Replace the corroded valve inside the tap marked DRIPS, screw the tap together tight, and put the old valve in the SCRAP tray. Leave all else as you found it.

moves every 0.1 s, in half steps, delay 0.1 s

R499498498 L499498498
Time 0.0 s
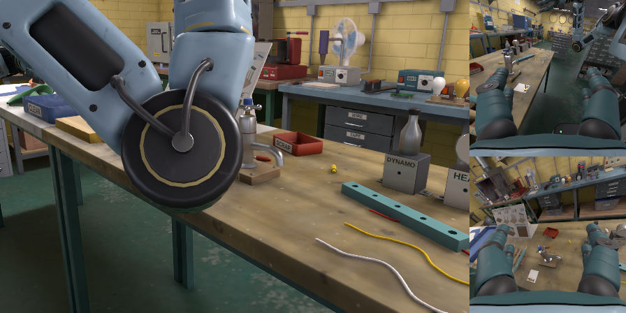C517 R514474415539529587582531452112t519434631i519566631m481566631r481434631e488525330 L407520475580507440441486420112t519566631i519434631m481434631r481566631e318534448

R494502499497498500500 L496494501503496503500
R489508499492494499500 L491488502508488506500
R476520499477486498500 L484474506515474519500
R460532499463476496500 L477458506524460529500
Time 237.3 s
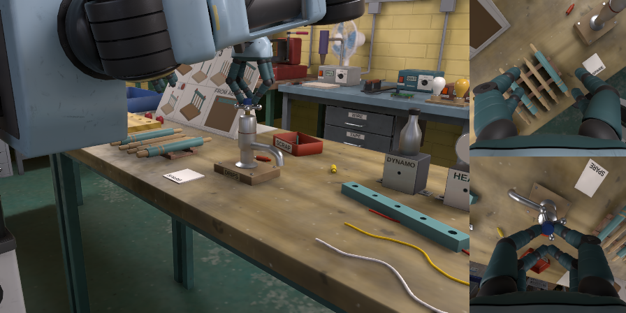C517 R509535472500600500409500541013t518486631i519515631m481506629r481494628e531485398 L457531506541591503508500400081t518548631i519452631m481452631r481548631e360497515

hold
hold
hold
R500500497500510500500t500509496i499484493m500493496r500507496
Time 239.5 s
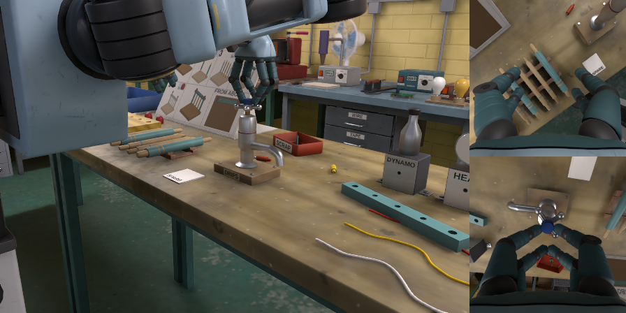C517 R510534471500600500423500564016t518484631i519516631m481507629r481493628e531484397 L457531506541591503509500400081t518548631i519452631m481452631r481548631e360497515

Rt501495500i500504500m500511502r500490502
Rt500498500i500502500m500509502r500491502
hold
Rt500501500m500503501r500496501
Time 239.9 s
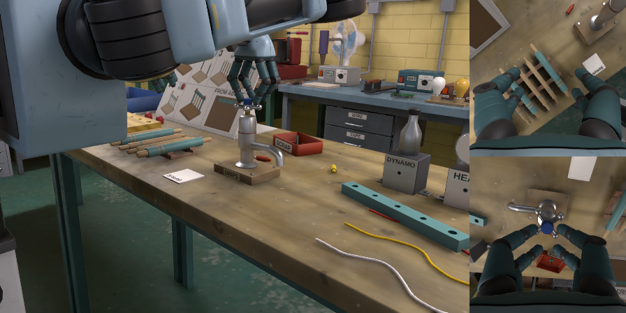C517 R510534471500600500423500564027t519478631i519521631m481517630r481483630e531484398 L457531506541591503508500400081t518548631i519452631m481452631r481548631e360497515

hold
hold
R499486496t500488500i500512500m500514500r500487500
R501472494500496500500t500478500i500522500m500524500r500477500
R504452489498474501500t500479500
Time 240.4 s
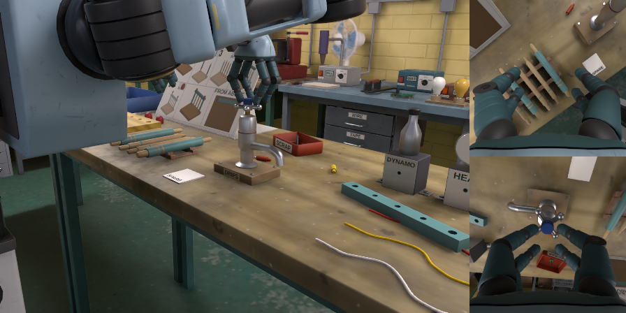C517 R510534471500600500423500564029t519477631i519523631m481521631r481478631e531484398 L457531506541591503508500400081t518548631i519452631m481452631r481548631e360497515

R511442478494444502500
R516454466490408503500r500493500
R520476452485378504500
R523496443484360503500e511502478
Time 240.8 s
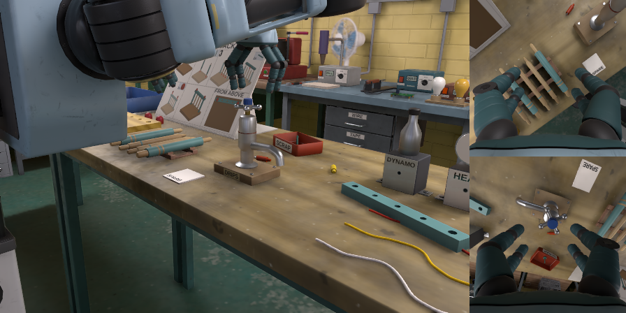C517 R511526469499600497410500544069t519457631i519542631m481542631r481458631e531482397 L457531506541591503508500400081t518548631i519452631m481452631r481548631e360497515

R523506437482352500500e510490471
R522508430482350494500e511482460
R523508424482350491500e511472450
R525508417483350488500e516480435
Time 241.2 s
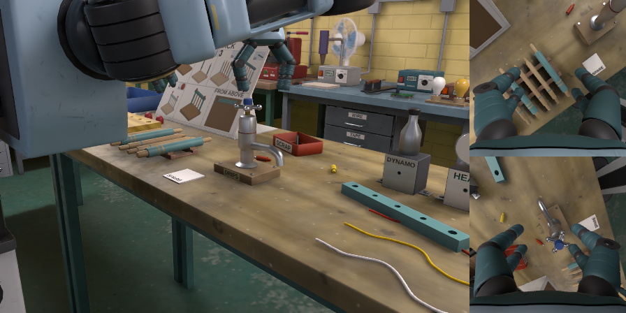C517 R515526460504599490405501469070t519457631i519543631m481543631r481457631e533481392 L457531506541591503508500400081t518548631i519452631m481452631r481548631e360497515

R530510413486350486500e521492418
R534510410489348483500
R539510409493348482500
R545510406496348483500
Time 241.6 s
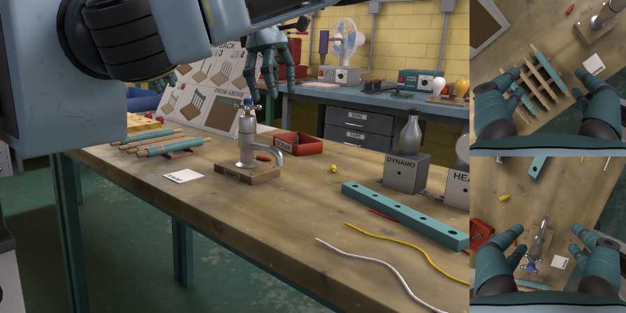C517 R519528447520598492458501409070t519457631i519543631m481543631r481457631e536479379 L457531506541591503508500400081t518548631i519452631m481452631r481548631e360497515

R549510405499350480500
R555510406505350481500
R557510409508352481500
R558508416509362485500
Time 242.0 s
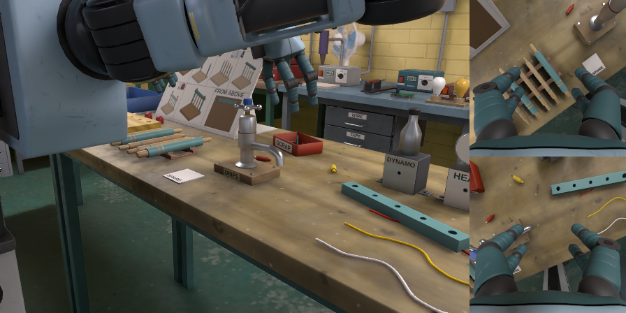C517 R527530433528595513539502408070t519457631i519543631m481543631r481457631e537486354 L457531506541591503508500400081t518548631i519452631m481452631r481548631e360497515

R555508429510378487500
R544506446508406491500
R532504463508434494500
R518500480505462496500
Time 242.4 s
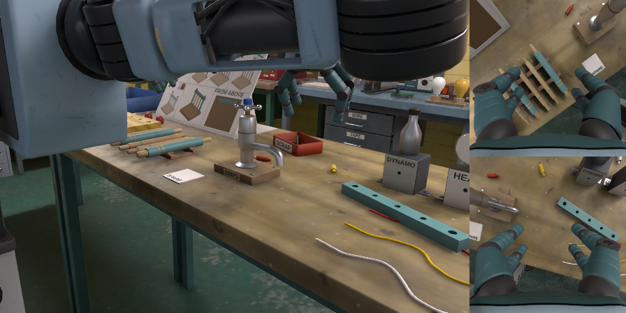C517 R535531422517592535589501454070t519456631i519543631m481543631r481457631e528496328 L457531505541591503508500400081t518548631i519452631m481452631r481548631e360497515

hold
hold
hold
hold
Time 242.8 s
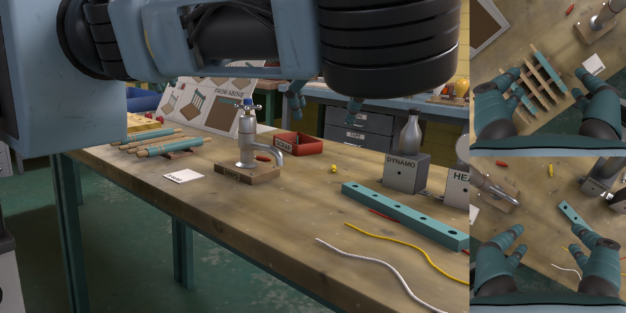C517 R538531419512591539595500469070t519456631i519543631m481543631r481457631e524497323 L457531505541591503508500400081t518548631i519452631m481452631r481548631e361497515

hold
hold
hold
R497500500
hold
R496500501
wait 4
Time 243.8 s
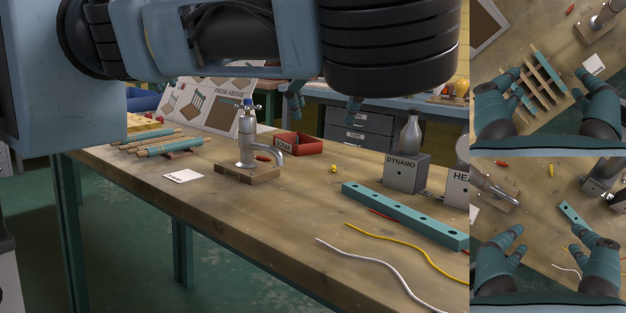C517 R537531420512591539595500469070t519456631i519543631m481543631r481457631e525497324 L457531505541591503509500400081t518548631i519452631m481452631r481548631e361497515

hold
hold
hold
hold
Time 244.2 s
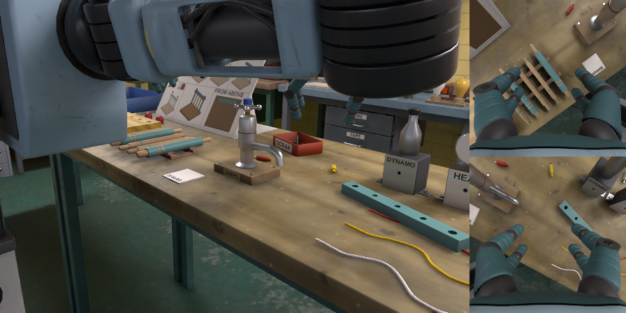C517 R537531420512591539595500469070t519456631i519543631m481543631r481457631e525497324 L457531505541591503509500400081t518548631i519452631m481452631r481548631e361497515

hold
hold
hold
hold
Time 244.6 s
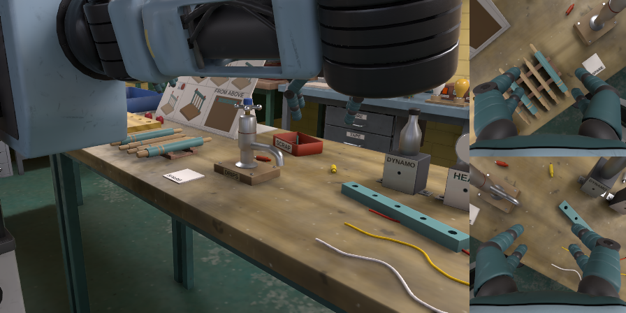C517 R537531420512591539595500469070t519456631i519543631m481543631r481457631e525497324 L457531505541591503509500400081t518548631i519452631m481452631r481548631e361497515

done
